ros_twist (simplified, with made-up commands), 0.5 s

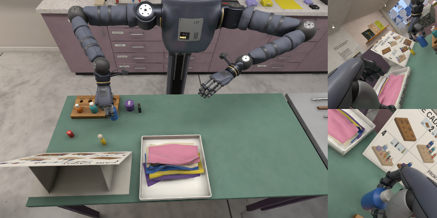R 454 -408 117, 0 0 -100, 100 1 0, 37, tips 15 19 124, 24 71 125, 6 71 125, -10 43 56, -22 42 51. L 430 53 205, 30 -46 -84, -41 73 -54, 65, tips 15 -7 124, 21 -87 126, 4 -87 125, -12 -88 121, -27 -89 109. Base. Camera 978 -198 826, -59 6 -80, 6 100 3

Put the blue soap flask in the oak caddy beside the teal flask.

right_twist: {linear: {x: -0.042, y: -0.024, z: -0.001}, angular: {x: 0.00, y: 0.00, z: -0.61}}
right_gripper: {position: 0.022}
right_thumb: {thumb_x: 0.000, thumb_y: 0.000, thumb_z: 0.000}
right_index: {index_x: 0.000, index_y: 0.000, index_z: 0.000}
right_middle: {middle_x: 0.000, middle_y: 0.000, middle_z: 0.000}
right_ring: {ring_x: 0.000, ring_y: 0.000, ring_z: 0.000}
right_little: {little_x: 0.000, little_y: 0.000, little_z: 0.000}
left_twist: {linear: {x: 0.000, y: 0.000, z: 0.000}, angular: {x: 0.00, y: 0.00, z: 0.00}}
left_gripper: {position: 0.065}
left_thumb: {thumb_x: 0.000, thumb_y: 0.000, thumb_z: 0.000}
left_index: {index_x: 0.000, index_y: 0.000, index_z: 0.000}
left_middle: {middle_x: 0.000, middle_y: 0.000, middle_z: 0.000}
left_ring: {ring_x: 0.000, ring_y: 0.000, ring_z: 0.000}
left_little: {little_x: 0.000, little_y: 0.000, little_z: 0.000}
cmd_vel: {linear: {x: 0.000, y: 0.000}, angular: {z: 0.000}}
